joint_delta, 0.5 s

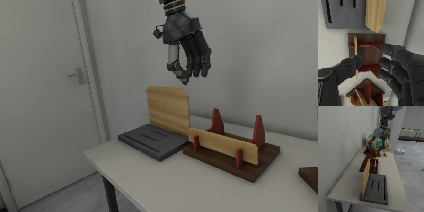R joints 25 34 7 103 3 30 -30, 751 -216 1042, 24 2 -97, 96 14 24, 32, tips 0 -29 176, 30 26 178, 0 26 178, -30 27 178. Torso joints 587. Camera 347 -653 1104, 52 82 -26, 83 -55 -10

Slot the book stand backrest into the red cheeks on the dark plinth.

R437436521581525415561501t500500500i500500500m500500500r500500500
